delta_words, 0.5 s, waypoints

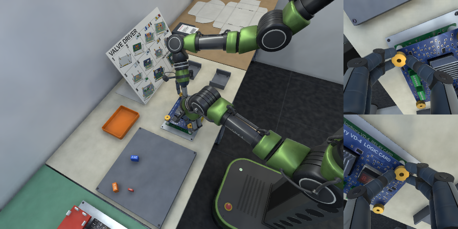R 16 717 633, -1 100 0, -24 0 97, 13, tips 0 -16 144, 12 15 146, -12 13 146. L 43 712 456, 1 100 0, -58 1 81, 13, tips 0 15 145, 12 -15 146, -12 -15 147. Base. Camera 766, -4 81 58, 100 5 0

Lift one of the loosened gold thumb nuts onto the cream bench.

R left 1 up 5 tipaway 0 close 13t500513495i500489496m500489496 L up 2 tipaway 0 close 13t500489496i500508497m500511496 B500501500
